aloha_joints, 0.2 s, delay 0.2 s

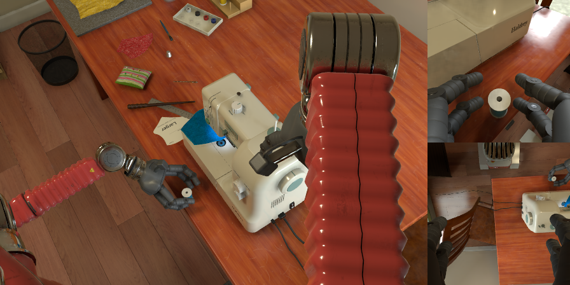R joints 143 7 -113 66 141 -99 -37, 471 -12 590, 0 0 -100, 0 100 0, 126, tips 18 -74 147, 18 74 147, -18 74 147, -18 -74 147. L joints -19 30 16 109 -102 57 -150, 414 332 42, 60 -56 -57, -68 -73 0, 40, tips 18 28 147, 18 -28 147, -18 -28 147, -18 28 147. Torso joints 466. Camera 255 -187 1098, 24 49 -84, 86 -51 -6
[-0.338, 0.521, 0.274, 1.894, -1.776, 0.999, -2.613, 0.32, 0.018, 0.028, 0.147, 0.018, -0.028, 0.147, -0.018, -0.028, 0.147, -0.018, 0.028, 0.147, 2.500, 0.117, -1.974, 1.159, 2.468, -1.730, -0.644, 1.00, 0.018, -0.074, 0.147, 0.018, 0.074, 0.147, -0.018, 0.074, 0.147, -0.018, -0.074, 0.147, 0.466]

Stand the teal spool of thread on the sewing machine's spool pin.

[-0.339, 0.522, 0.275, 1.896, -1.778, 0.999, -2.610, 0.21, 0.018, 0.022, 0.147, 0.018, -0.019, 0.147, -0.018, -0.019, 0.147, -0.018, 0.019, 0.147, 2.500, 0.117, -1.974, 1.159, 2.468, -1.730, -0.644, 1.00, 0.018, -0.074, 0.147, 0.018, 0.074, 0.147, -0.018, 0.074, 0.147, -0.018, -0.074, 0.147, 0.466]
